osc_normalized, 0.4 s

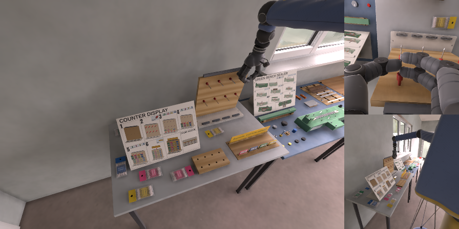R 906 -523 1079, 2 0 -100, -26 97 0, 0, tips 0 -11 159, 15 8 161, -15 8 160. Base. Camera 139 -15 1594, 71 -5 -71, -8 -100 0

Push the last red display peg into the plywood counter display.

[0.006, 0.000, 0.001, 0.000, 0.000, 0.000, 1.00, 0.000, 0.000, 0.000, 0.000, 0.000, 0.000, 0.000, 0.000, 0.000, 0.000, 0.000, 0.000]
